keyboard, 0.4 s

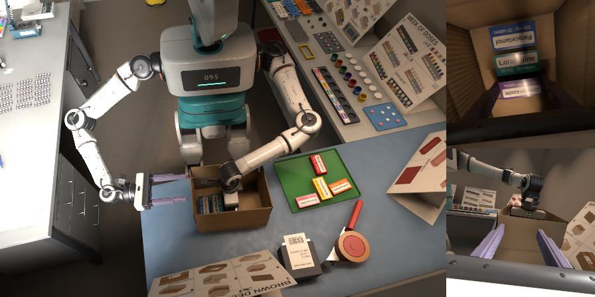R -156 924 428, 100 1 9, 9 1 -100, 76. L 11 1056 418, 0 100 0, -11 0 99, 95. Base. Camera 1086, -1 84 54, 100 1 0

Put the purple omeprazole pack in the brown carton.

L> z12
